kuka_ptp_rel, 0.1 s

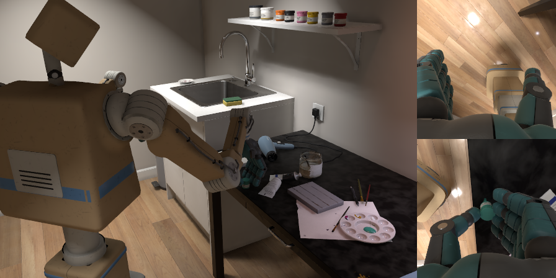R joints 33 24 79 22 -108 50, 584 -359 795, 4 -4 -100, 70 -71 6, 22, tips 0 -25 179, 43 23 183, 14 23 183, -14 23 183, -43 23 183. L joints 54 16 66 18 -116 100, 654 241 907, 0 0 -100, 0 -100 0, 156, tips 0 97 180, 43 -93 183, 14 -93 183, -14 -93 183, -43 -93 183. Torso joints 490. Camera -755 -709 1525, 87 33 -37, 33 -94 -5

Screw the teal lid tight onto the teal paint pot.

R: PTP_REL {A1 0.07, A2 0.12, A3 0.61, A4 0.19, A5 -0.63, A6 0.24}
R: GRIP(7.7)
L: PTP_REL {A1 -0.89, A2 0.32, A3 1.61, A4 0.18, A5 0.69, A6 -0.45}
L: GRIP(145.8)
L: SET_thumb({thumb_x 0.0, thumb_y -5.0, thumb_z 0.0})
L: SET_index({index_x 0.0, index_y 5.0, index_z 0.0})
L: SET_middle({middle_x 0.0, middle_y 5.0, middle_z 0.0})
L: SET_ring({ring_x 0.0, ring_y 5.0, ring_z 0.0})
L: SET_little({little_x 0.0, little_y 5.0, little_z 0.0})
